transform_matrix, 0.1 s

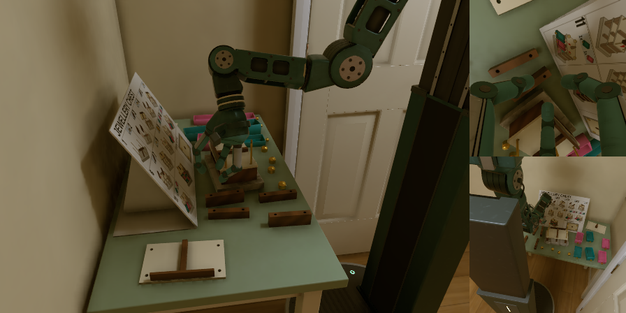R 489 -38 918, 29 -7 -95, 45 -87 20, 41, tips 0 -29 152, 25 14 152, -25 14 152. Base. Camera 592 627 1331, -19 -85 -49, -97 23 -1
matrix: 0.844 0.450 0.290 0.489 0.489 -0.869 -0.074 -0.038 0.219 0.204 -0.954 0.918; gripper: 0.041; thumb: 0.000 -0.029 0.152; index: 0.025 0.014 0.152; middle: -0.025 0.014 0.152
base: 0.000 0.000 0.000

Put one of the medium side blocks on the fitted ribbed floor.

matrix: 0.948 0.287 0.136 0.467 0.296 -0.954 -0.045 -0.037 0.117 0.083 -0.990 0.905; thumb: 0.000 -0.028 0.153; middle: -0.025 0.015 0.152
base: 0.000 0.000 -0.001
